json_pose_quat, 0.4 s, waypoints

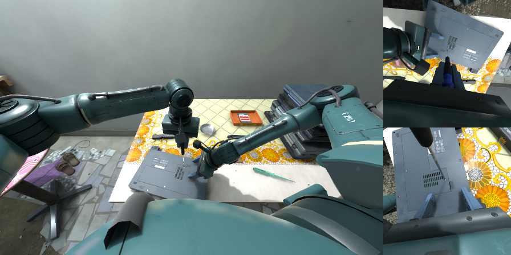R 365 -130 39, 34 46 -82, 82 -57 2, 66. L 393 -98 191, 0 1 -100, 49 87 1, 17. Base. Head -20 45. Camera 105 -28 573, 67 -24 -71, -34 -94 0
{"right": {"position": [0.365, -0.130, 0.039], "rotation": [0.132, -0.845, -0.443, -0.269], "gripper": 0.066}, "left": {"position": [0.393, -0.098, 0.191], "rotation": [0.000, -0.252, -0.968, -0.003], "gripper": 0.017}, "base": [0.000, 0.000, 0.000], "head": [-0.351, 0.784]}

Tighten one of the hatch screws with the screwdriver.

{"right": {"position": [0.365, -0.130, 0.037], "rotation": [0.129, -0.845, -0.443, -0.268]}, "left": {"position": [0.393, -0.099, 0.191], "rotation": [0.000, -0.472, -0.881, -0.003], "gripper": 0.000}}
